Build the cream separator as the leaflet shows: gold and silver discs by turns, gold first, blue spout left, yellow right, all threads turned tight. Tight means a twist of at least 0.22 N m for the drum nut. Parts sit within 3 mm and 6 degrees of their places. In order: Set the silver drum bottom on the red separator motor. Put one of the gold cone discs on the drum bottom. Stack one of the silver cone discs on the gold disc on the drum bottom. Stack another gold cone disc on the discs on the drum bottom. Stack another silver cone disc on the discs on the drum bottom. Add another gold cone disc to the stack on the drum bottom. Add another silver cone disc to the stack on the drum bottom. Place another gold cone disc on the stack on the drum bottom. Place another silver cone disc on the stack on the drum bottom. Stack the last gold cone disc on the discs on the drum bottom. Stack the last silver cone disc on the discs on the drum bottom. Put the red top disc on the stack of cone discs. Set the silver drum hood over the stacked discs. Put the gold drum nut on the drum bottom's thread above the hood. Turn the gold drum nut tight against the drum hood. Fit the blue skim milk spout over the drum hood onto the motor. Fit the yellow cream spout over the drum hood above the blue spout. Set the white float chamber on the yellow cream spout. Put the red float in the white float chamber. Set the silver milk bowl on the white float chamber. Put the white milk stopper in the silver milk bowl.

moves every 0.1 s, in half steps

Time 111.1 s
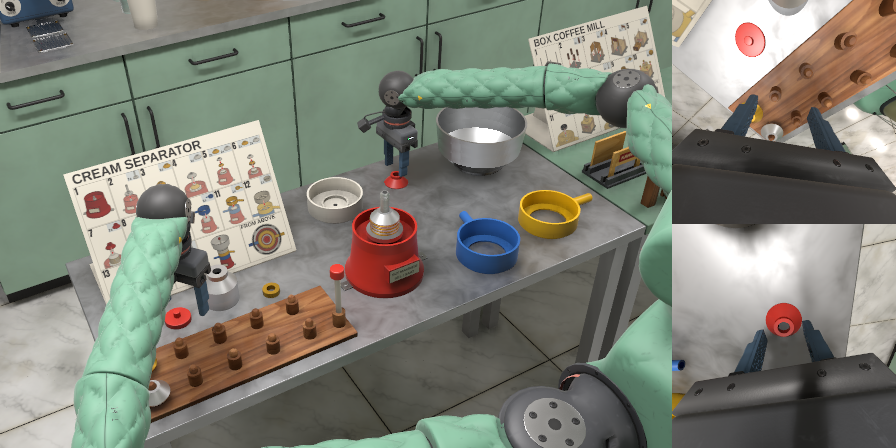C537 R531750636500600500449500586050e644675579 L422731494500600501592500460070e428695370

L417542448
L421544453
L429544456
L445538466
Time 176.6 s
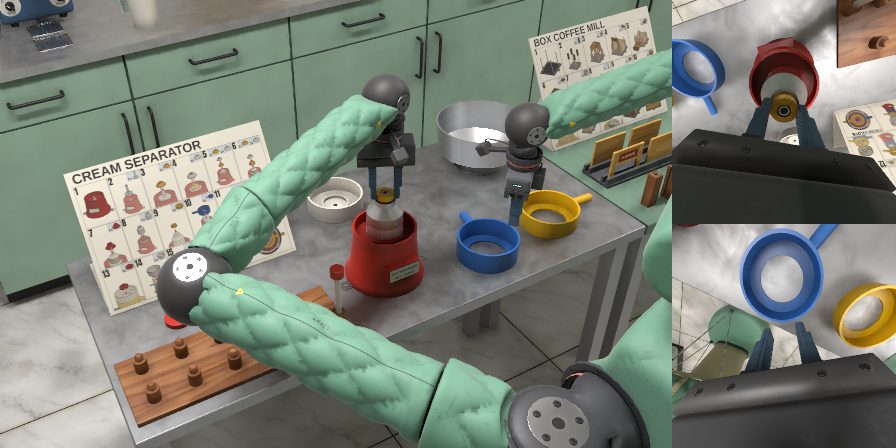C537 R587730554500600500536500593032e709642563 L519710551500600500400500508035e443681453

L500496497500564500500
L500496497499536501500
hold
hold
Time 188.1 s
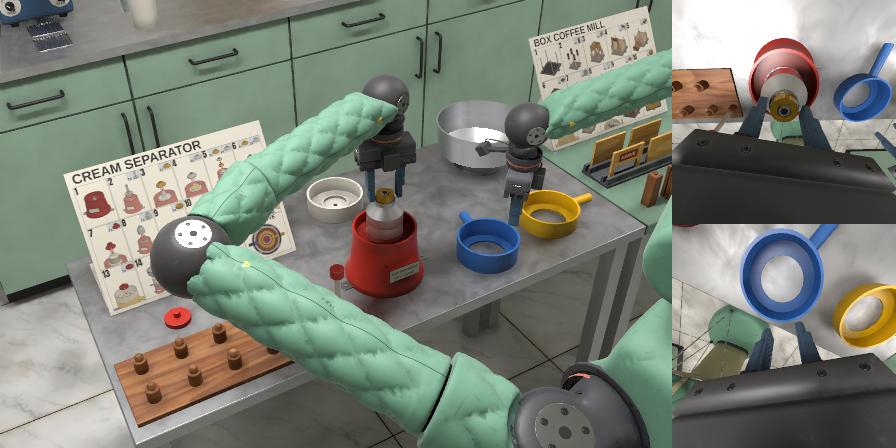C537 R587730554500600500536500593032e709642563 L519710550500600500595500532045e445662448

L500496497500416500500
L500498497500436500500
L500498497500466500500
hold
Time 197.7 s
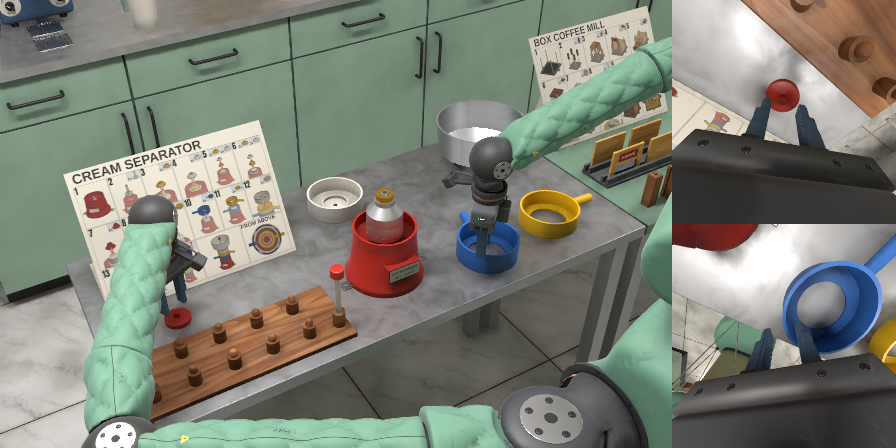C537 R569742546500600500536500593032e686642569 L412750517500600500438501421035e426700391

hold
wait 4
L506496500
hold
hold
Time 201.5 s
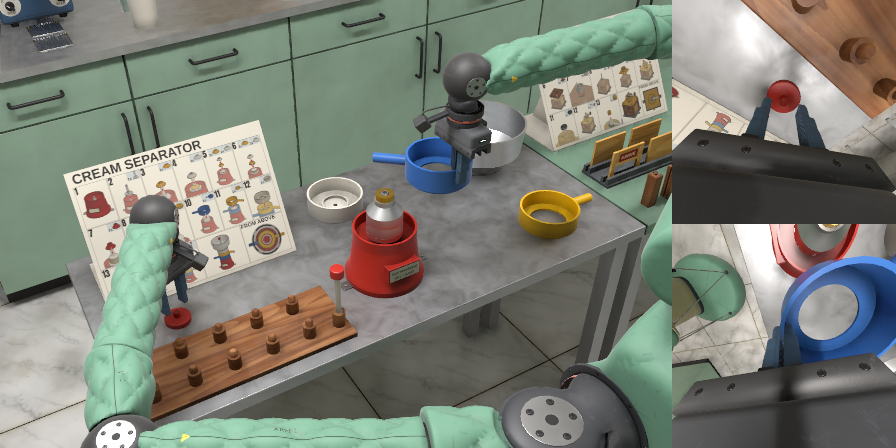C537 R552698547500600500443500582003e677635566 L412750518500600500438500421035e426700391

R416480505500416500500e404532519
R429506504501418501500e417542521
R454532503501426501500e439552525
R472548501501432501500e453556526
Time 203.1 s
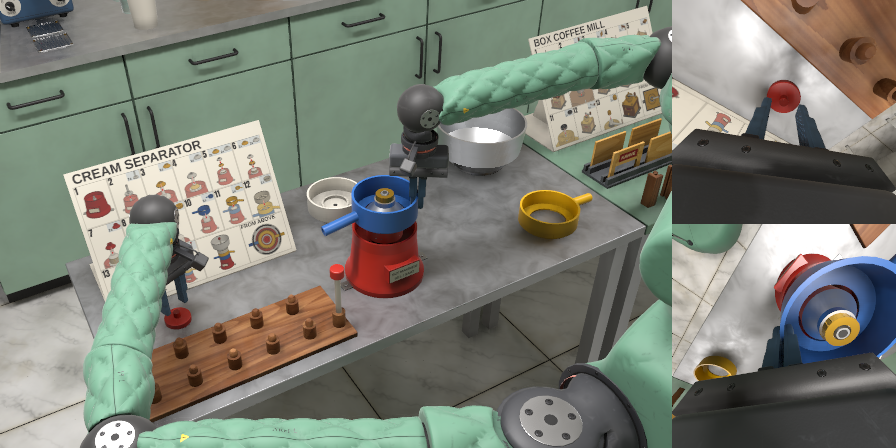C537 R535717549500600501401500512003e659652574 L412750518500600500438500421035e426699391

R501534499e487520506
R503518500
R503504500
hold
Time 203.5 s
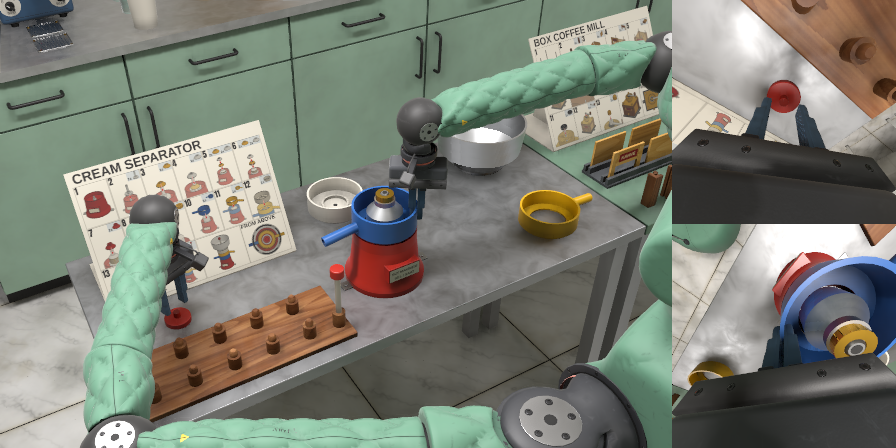C537 R535722549500600501401500512003e658654575 L412750518500600500438501421035e426699391

hold
hold
R503502497
R503504497
R503504497
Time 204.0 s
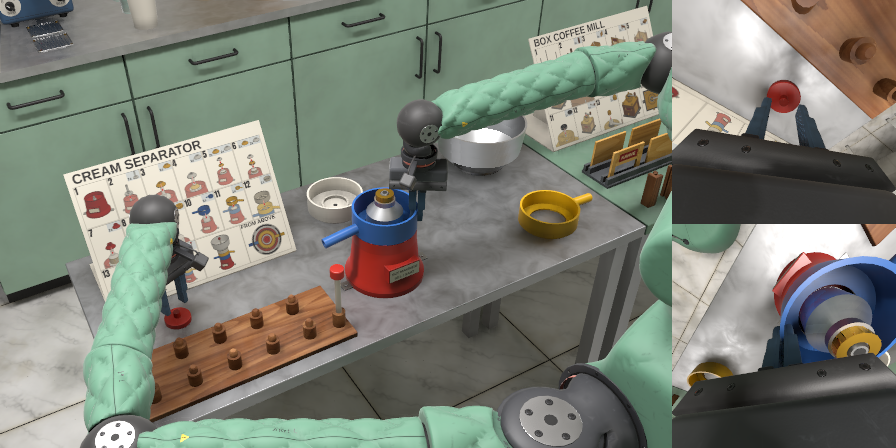C537 R535723549500600501401500512003e658655575 L412750518500600500438501421035e426699391

R503500497500500500517
hold
hold
hold
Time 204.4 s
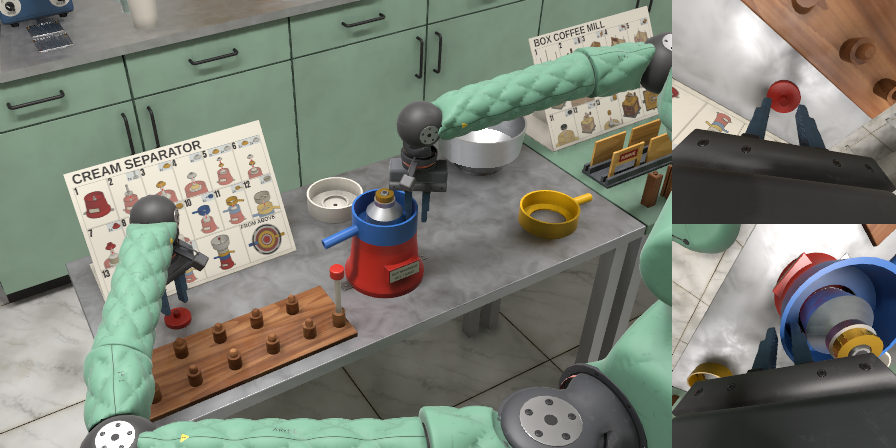C537 R535723549500600501401500512020e658655575 L412750518500600500438501421035e426699391

R503496500
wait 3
R501488499
R504474499
R508452500500498500500
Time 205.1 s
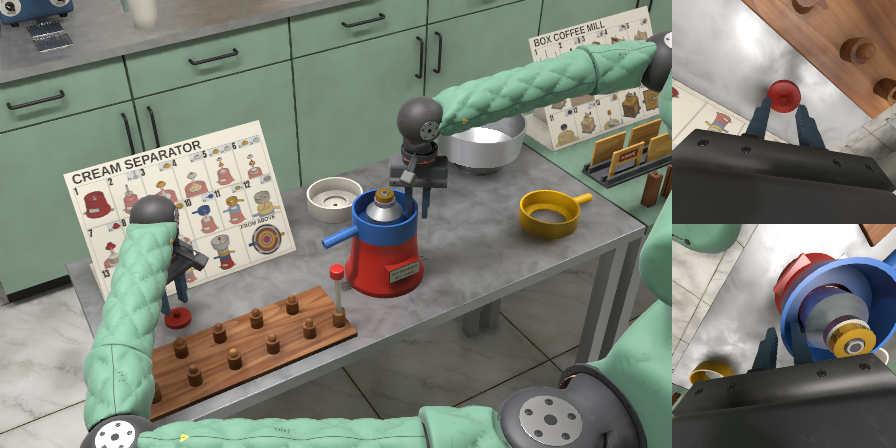C537 R535720549500600501401500511020e658654575 L412750518500600500438501421035e426699391

R515438505
R532436515500494500500e526484496
R550446525499492501512e544492498
R570470537500488500500e563508505
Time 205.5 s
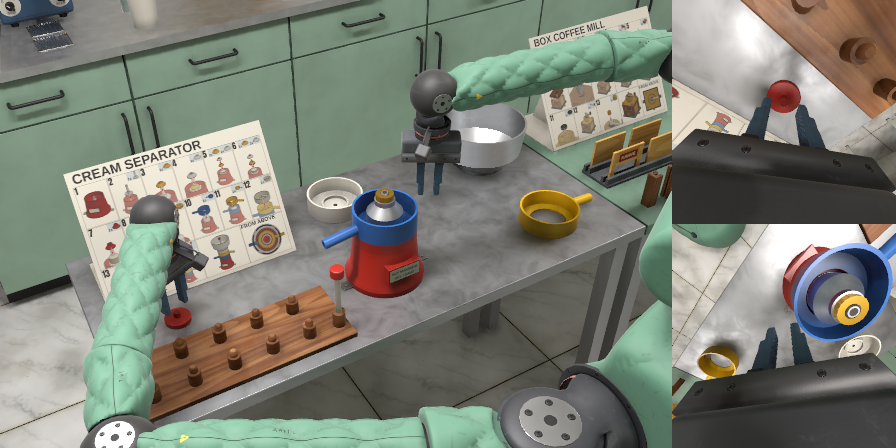C537 R542708552499600500400499507029e666650573 L412750518500600501438501421035e426700391

R587496546500488500500e575524509
R592518549500486500500e582536510
R588532548500486500500e577542509
R587542546499486499500e573544507
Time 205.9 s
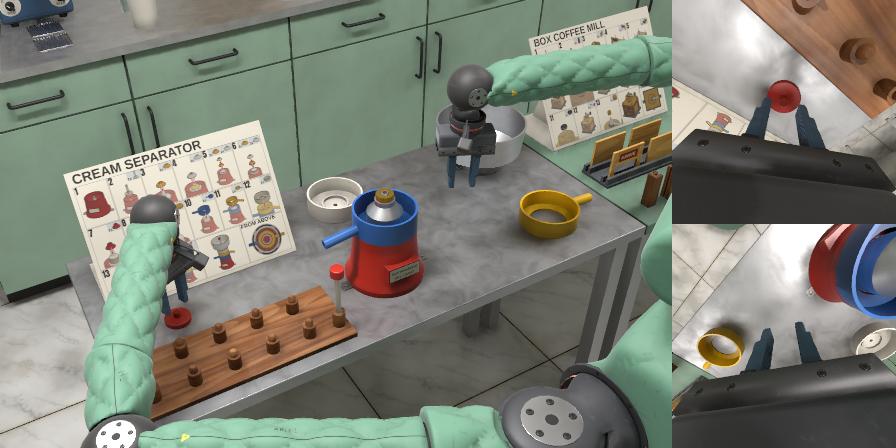C537 R561714563499600500400499496032e685655575 L412750518500600500438500421035e426700391

R584544543499486499500e573546504
R584548543500486500500e571548501
R584550543500486500500e571550498
R582552544500486500500e570544494
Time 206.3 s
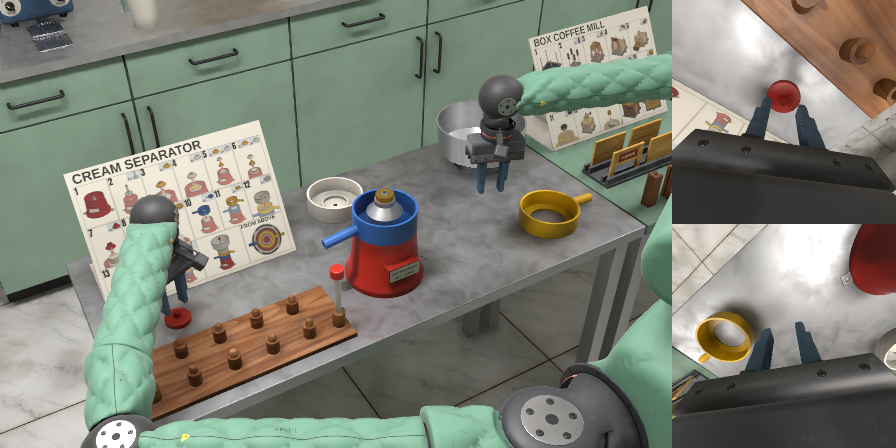C537 R578724572499600500401499486032e703665574 L412750518500600500438501421035e426699391

R581554543501486499500
R580554541501486499500
R577556541500486500500
R565554533500490500500
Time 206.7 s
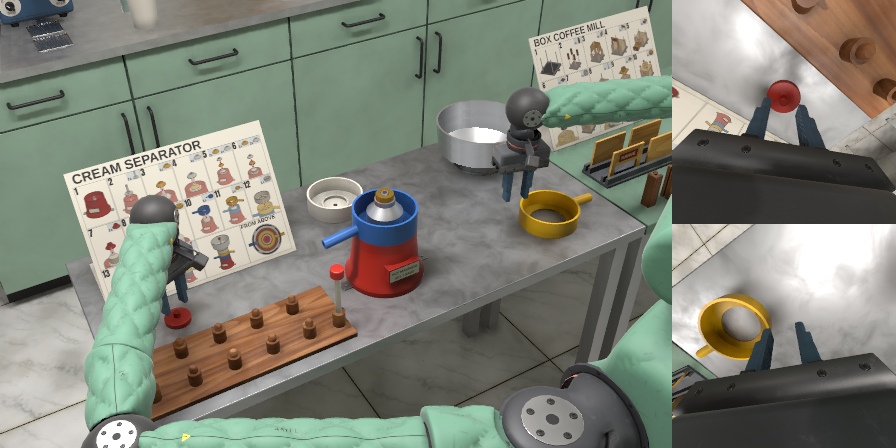C537 R594737581499600500403499476032e719674571 L412750518500600501438501421035e426700391

R552550526500492500500
R532536515500494500500e516518497
R518524508500496500500 L501496499
R507510502
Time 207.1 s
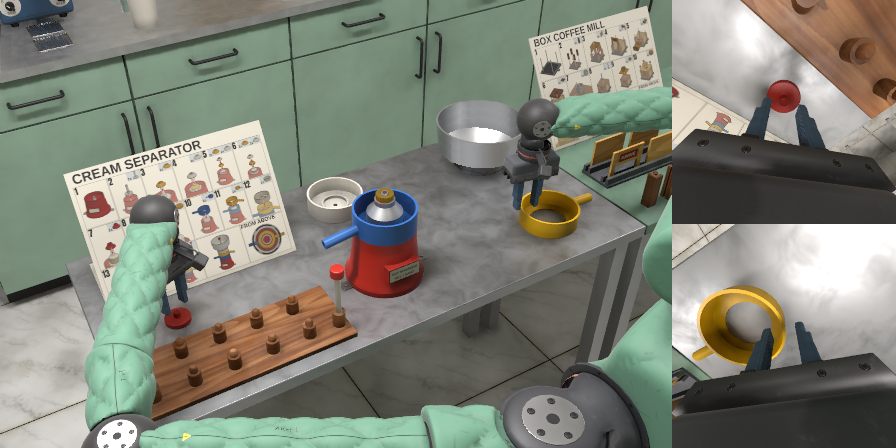C537 R600744584499600500404499472032e726678569 L412750518500600500438501421035e426700391

hold
hold
R501496499
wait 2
R503508500
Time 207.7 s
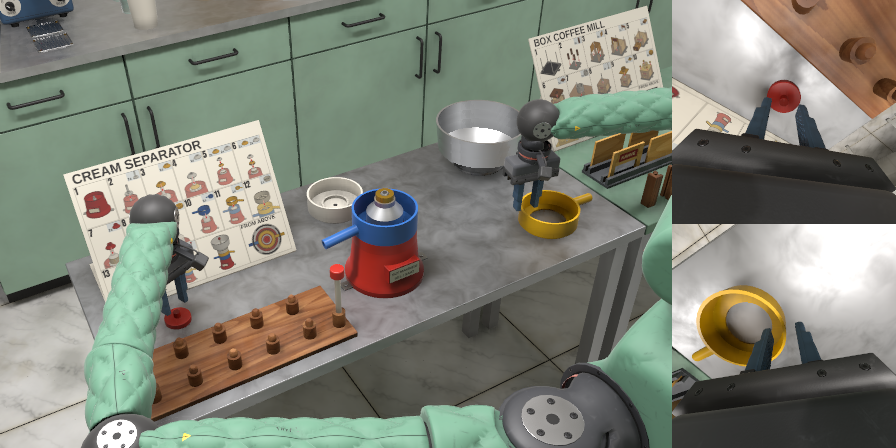C537 R600744584500600500404499472032e726679569 L412750518500600500438501421035e426700391

R501520501
R501536501
R501544499501500499500
R503538497
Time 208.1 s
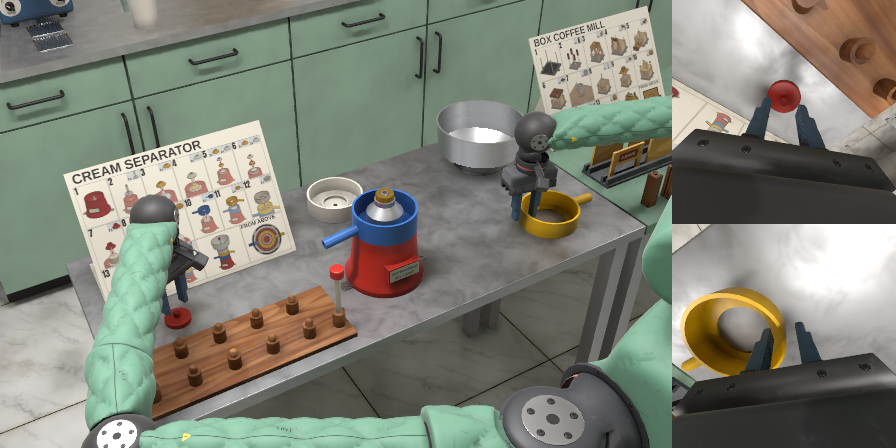C537 R600753584500600500404500472032e725682570 L412750518500600500438500421035e426700391

R501522499
R503508500
hold
hold
R501498499500500500468
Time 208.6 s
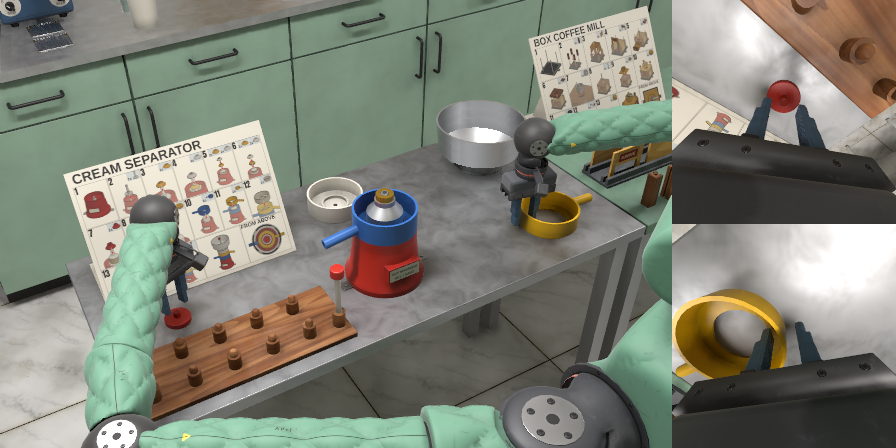C537 R600755585500600500404500472032e725683570 L412750518500600500438501421035e426700391

hold
hold
hold
hold
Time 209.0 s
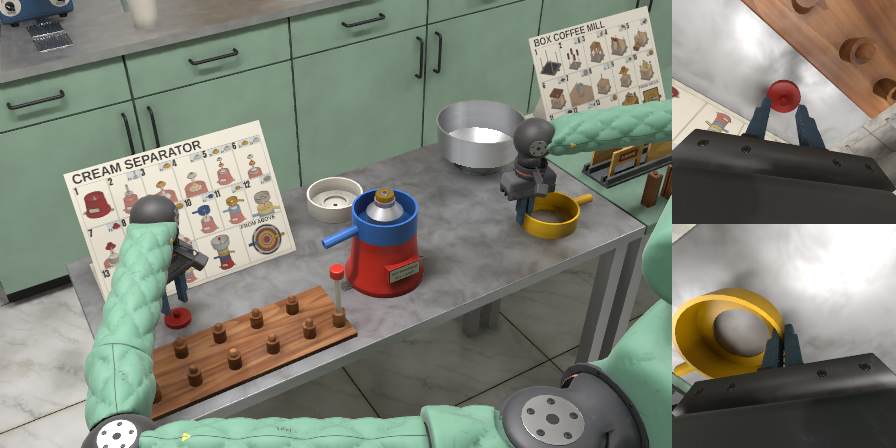C537 R600755585500600500404500472004e725683570 L412750518500600500438501421035e426700391

hold
hold
hold
R501486499
R497472497e490488504
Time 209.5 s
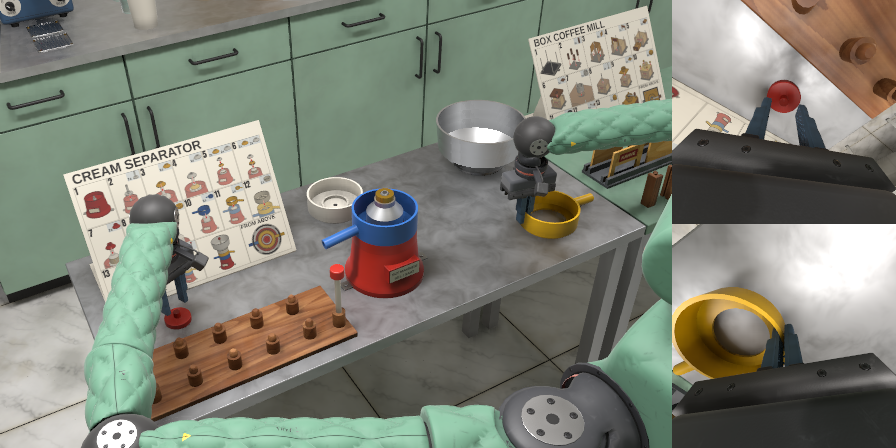C537 R600753584500600500404500472004e725683570 L412750518500600500438500421035e426700391

R481456490e473476508
R461444484
R438432475
R424430469
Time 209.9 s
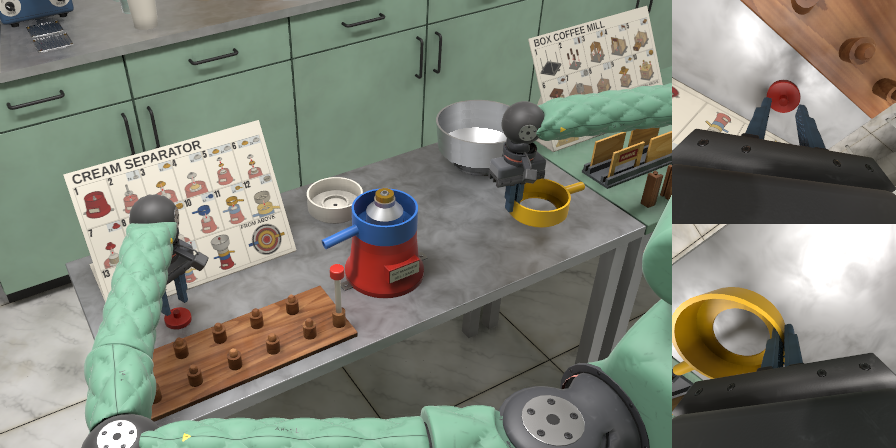C537 R590742581500600500404500472004e718677572 L412750518500600500438500421035e426700391

R414428467e408460523
R413430465500502500500e403458520
R413434462e403462517
R413436465e404464513
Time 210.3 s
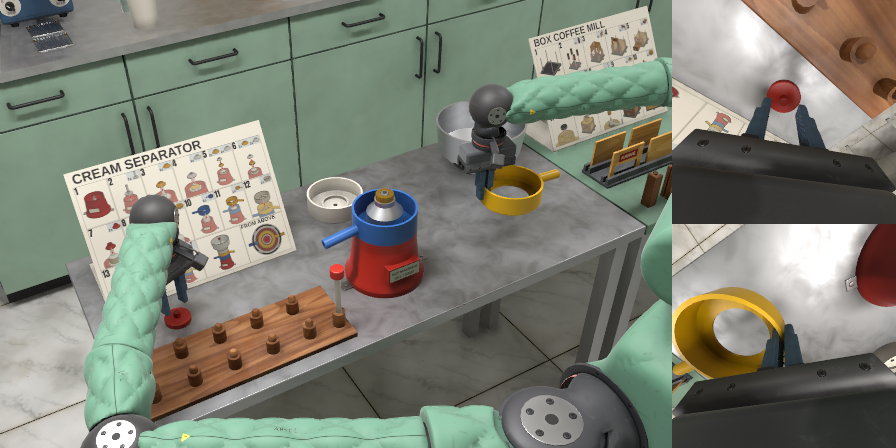C537 R571728573501600500404501473004e700668576 L412750518500600500438500421035e426700391

R411436464500502503500e400464508
R413438465e402466504
R411436464500502500500
R410438462500502500500
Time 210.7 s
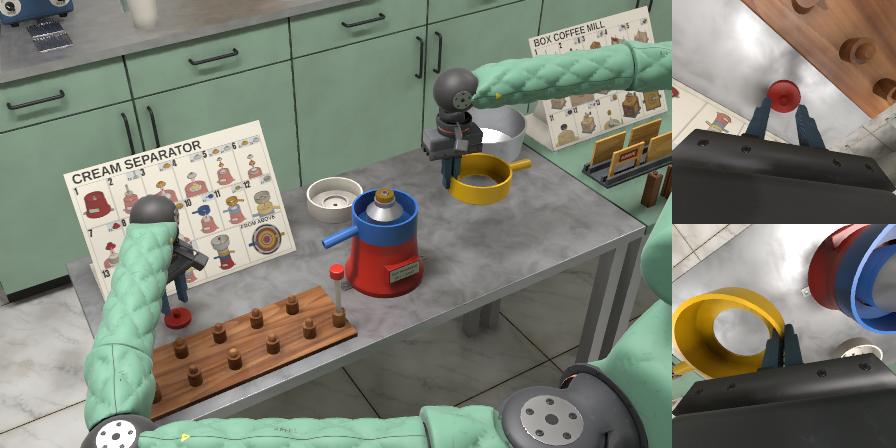C537 R551715566501600500403501475004e680659576 L412750518500600500438500421035e426699391

R411440464500502500500
R410440465501502501500e396468488
R410442462e393468483
R406442461500502500500e391472480
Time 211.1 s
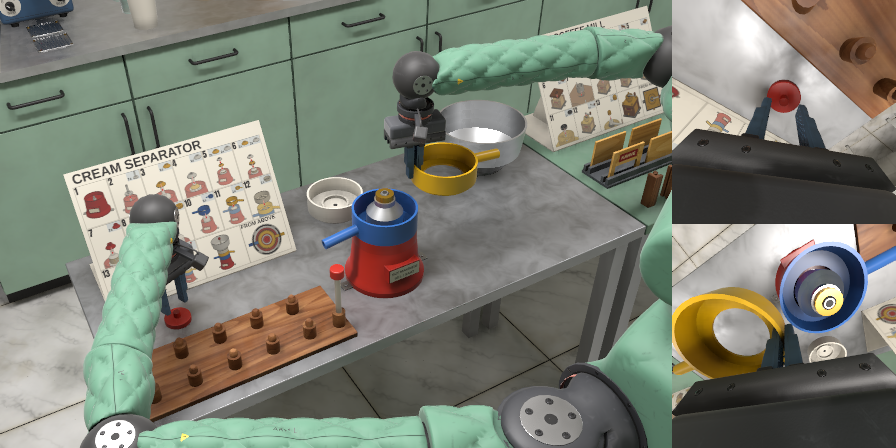C537 R531703558500600500403500476004e660651574 L412750518500600500438500421035e426699391

R407454462500502500500e389482478
R402462462501502501500e388486474
R407484462501502501500e392498475
R416506465e401510479
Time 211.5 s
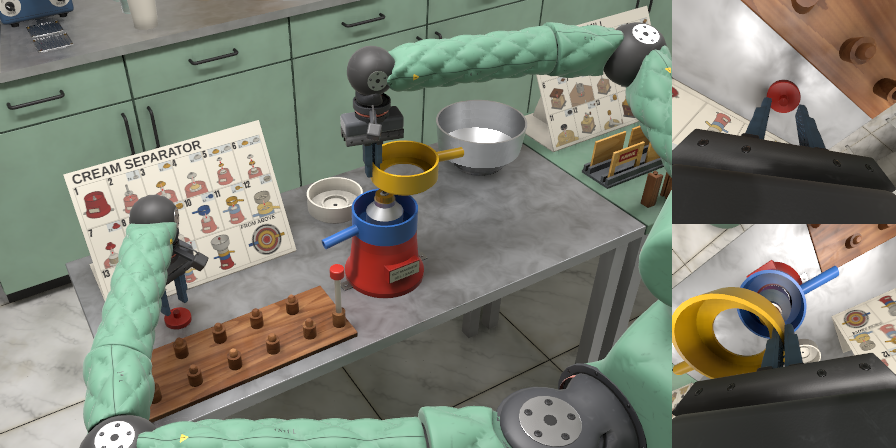C537 R510697550501600500403501478004e639647568 L412750518500600500438501421035e426699391

R440534475500502500500e426524489
R465550485e446534497
R486548494e467534502
R497532497
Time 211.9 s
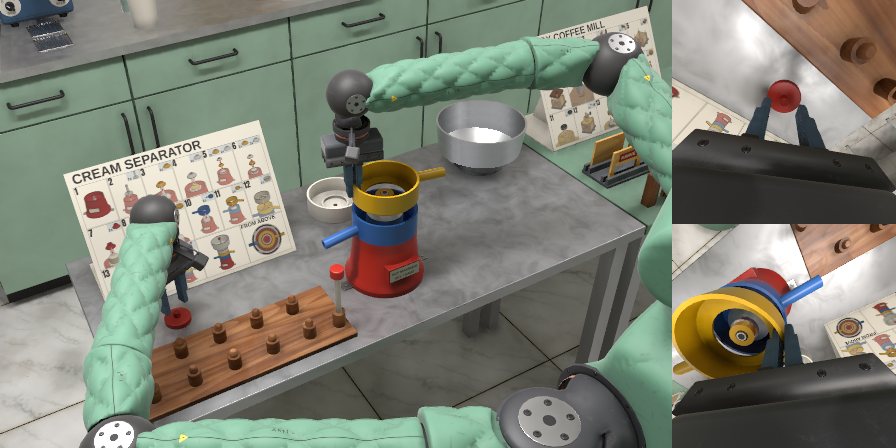C537 R503707548501600500402501478004e629650567 L412750518500600500438500421035e426699391

R500512497
R502500496
R503496497
hold
hold
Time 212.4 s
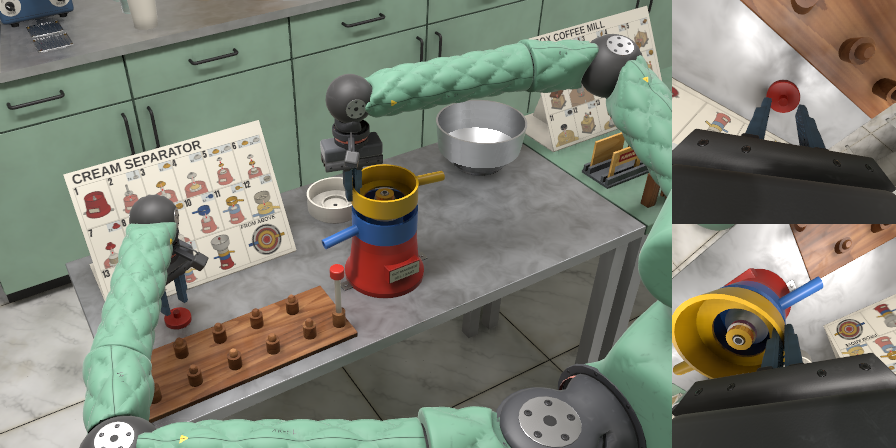C537 R503708547500600500402501478004e628651567 L412750517500600501438501421035e426699391

hold
hold
R506496500
hold
hold
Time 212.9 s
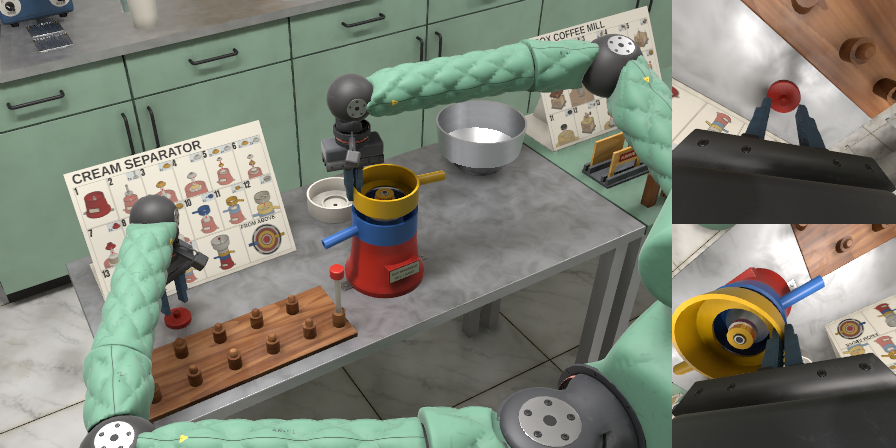C537 R503708548500600500402500478004e629651567 L412750518500600500438500421035e426699391

hold
R500504497500502500500
R502512496
R502514496
R503512497
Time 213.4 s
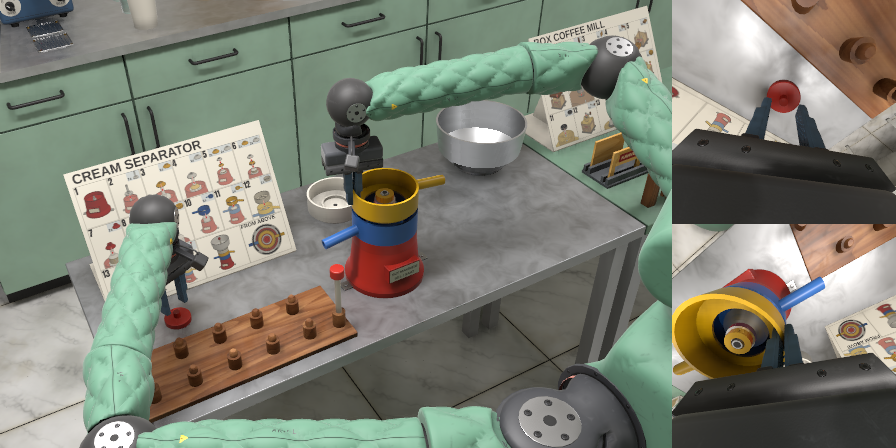C537 R503711547500600500402500479004e628653568 L412750518500600500438501421035e426699391

R503506500
hold
hold
hold
R504500499
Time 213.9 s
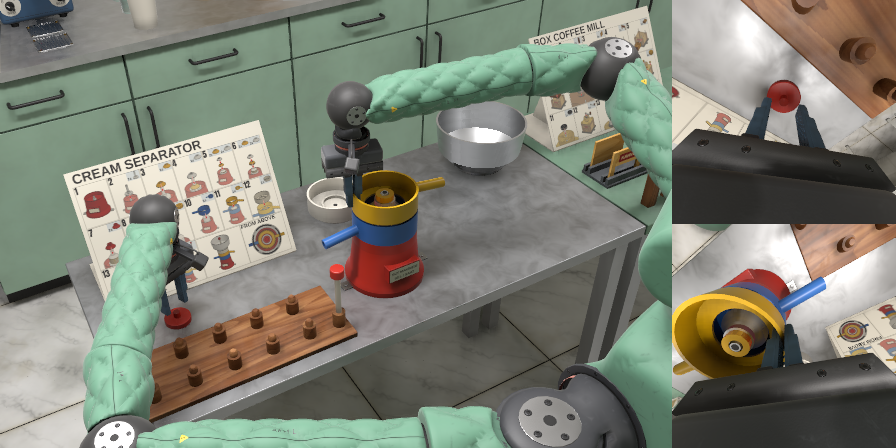C537 R503712547500600500402500479004e628653568 L412750518500600500438501421035e426699391

R504504499
R503504500
R503500500501500501516
hold
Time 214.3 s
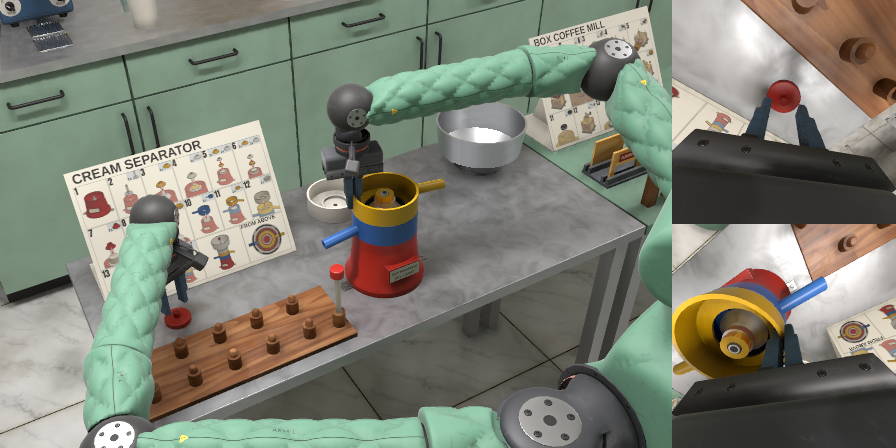C537 R503713548500600500402500479008e628654568 L412750518500600500438501421035e426699391

hold
hold
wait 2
R501486499
R503472500
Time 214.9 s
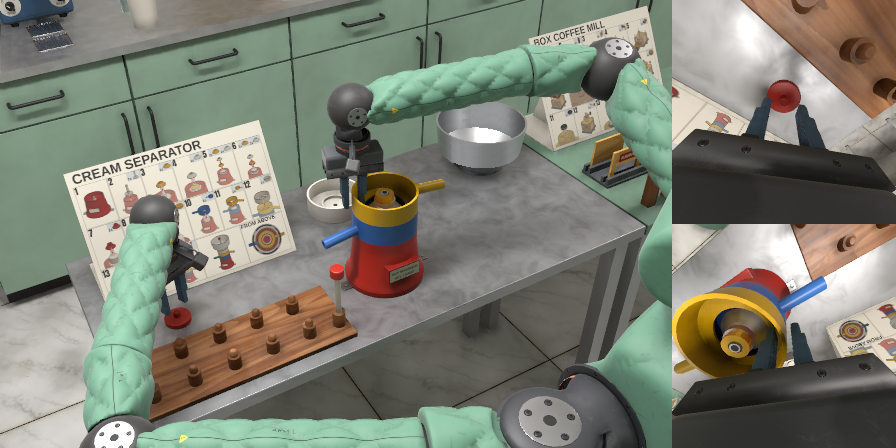C537 R503712548500600501402500479020e629653568 L412750518500600500438500421035e426699391

R504450504
R505436512e491482490
R505434530e492484491
R507448550500500500512e495496497
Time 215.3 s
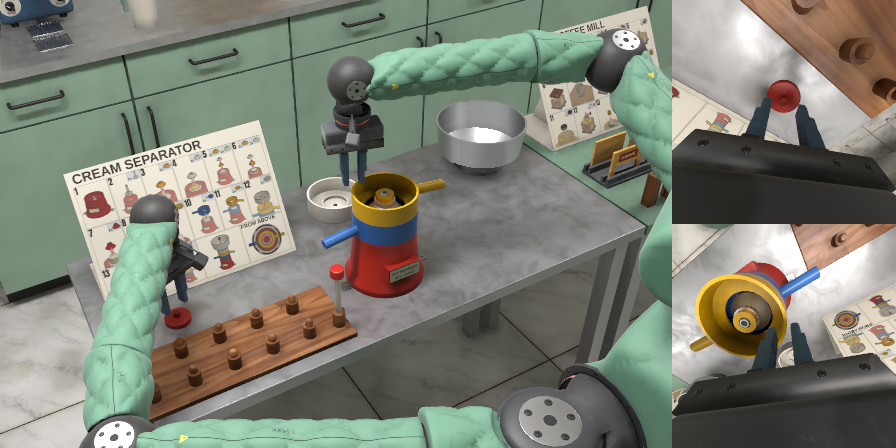C537 R503700552500600501402500479020e630648566 L412749517500600501438501421035e426699391

R510476577e497514505
R510500595e497528511
R511524603e496538514
R513538598e492544515
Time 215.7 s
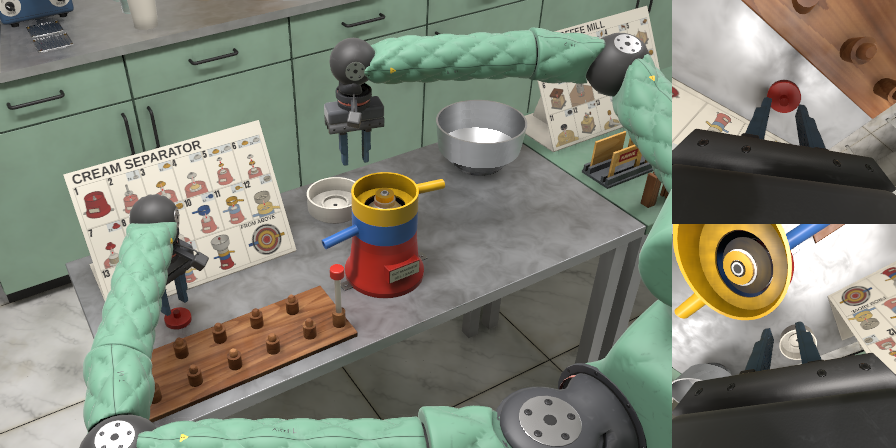C537 R505702572500600500402500479032e632651569 L412750518500600500438500421035e426699391

R512548594e489548515
R512552591e486550515
R509556588500500500500e484550512
R509560588
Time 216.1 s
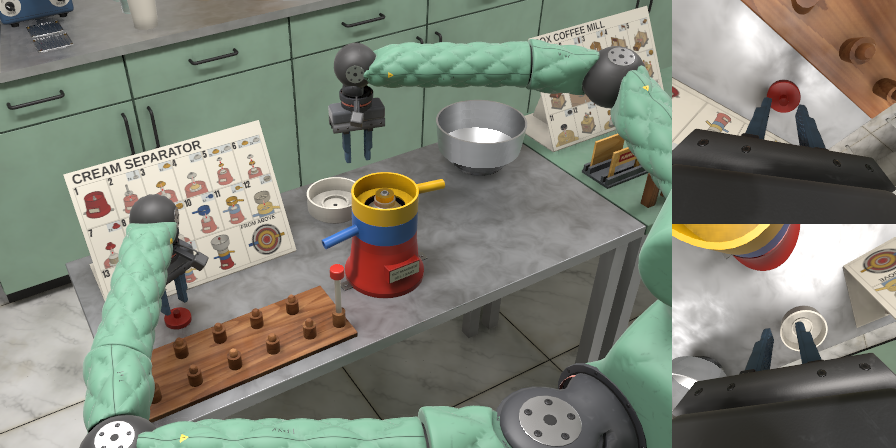C537 R507714591500600499402500479032e633660572 L412750518500600501438501421035e426699391

R509566586
R510568577
R509576573
R508578563
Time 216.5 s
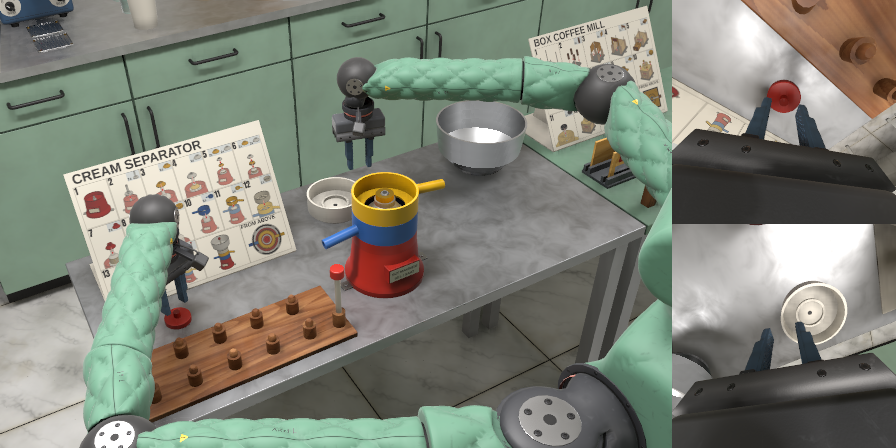C537 R508730608500600499402500479032e631670574 L412750518500600500438500421035e426699391

R506578546
R507570529
R504550513
R504528504
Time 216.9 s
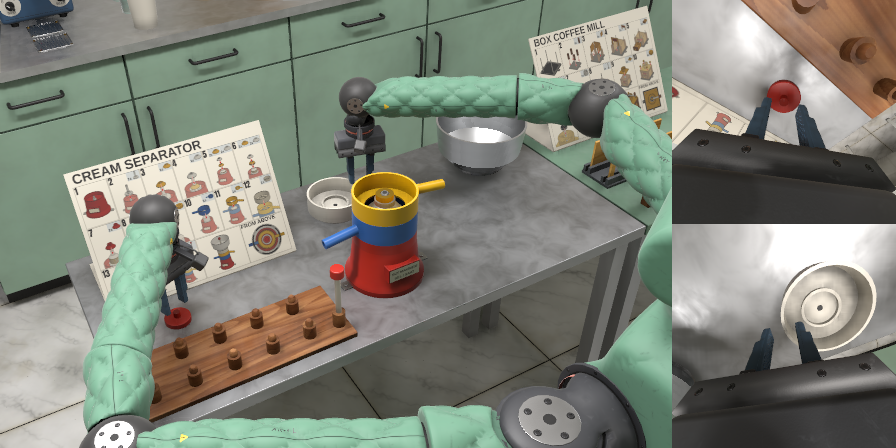C537 R508743614500600500402500479032e630678576 L412750518500600500438500421035e426699391

R503512500
hold
hold
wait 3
R500496497
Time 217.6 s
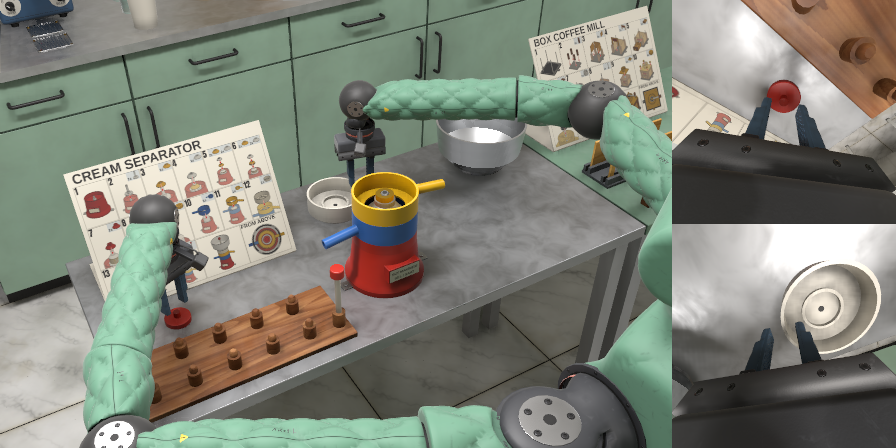C537 R509744614500600500402500479032e630679576 L412750518500600500438500421035e426699391

Re478504493
hold
hold
R504498499
R504498499
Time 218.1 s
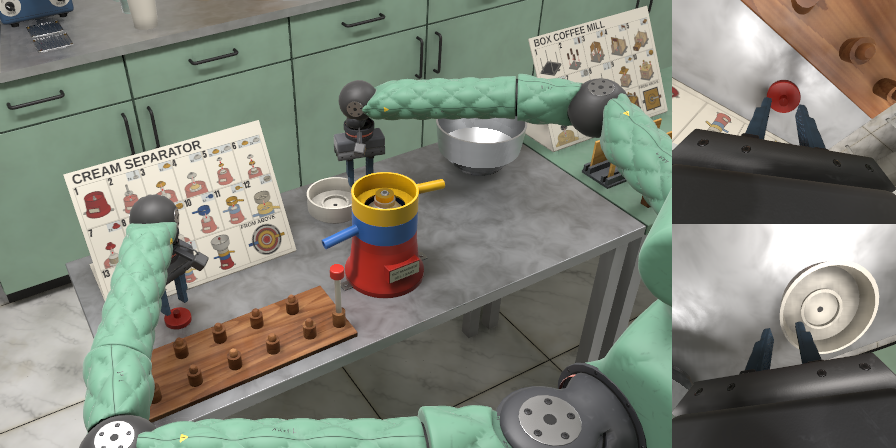C537 R508744614500600500402500479032e630678576 L412750518500600500438501421035e426699391

R504506499
R504518499
R506536500
R504546499
